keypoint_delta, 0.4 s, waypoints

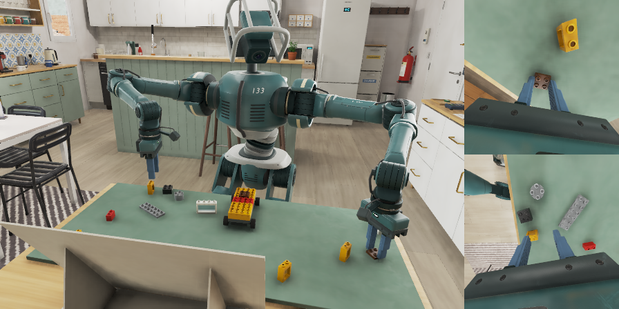R -258 438 952, 0 100 0, 1 0 -100, 46. L 377 516 660, 1 100 0, -34 0 94, 29. Base. Camera 546, 0 36 93, 100 -1 0

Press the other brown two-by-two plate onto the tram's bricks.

R500500500 L499502499507500487496500517 B500500500
